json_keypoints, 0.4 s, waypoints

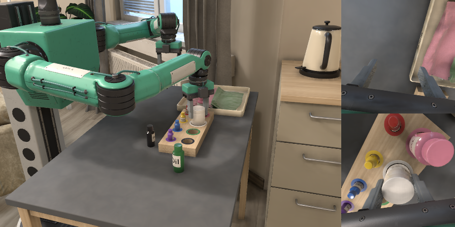R 618 32 874, 0 -1 -100, 72 69 0, 52. L 417 314 964, 0 0 -100, 100 0 0, 79. Base. Camera 863 -1016 1355, -29 87 -41, 95 31 -4
{"right": {"points": [618.0, 33.1, 994.1, 592.4, 7.6, 874.2, 644.2, 57.1, 874.1]}, "left": {"points": [416.9, 314.1, 1084.3, 466.6, 313.4, 964.5, 367.9, 313.7, 964.2]}, "base": [0.0, 0.0, 0.000]}

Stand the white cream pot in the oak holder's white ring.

{"right": {"points": [617.1, 32.3, 986.4, 593.9, 9.2, 866.4, 641.7, 54.5, 866.5]}, "left": {"points": [418.0, 313.2, 1084.4, 466.5, 313.2, 964.1, 367.8, 313.3, 964.8]}, "base": [0.3, -0.6, 0.000]}
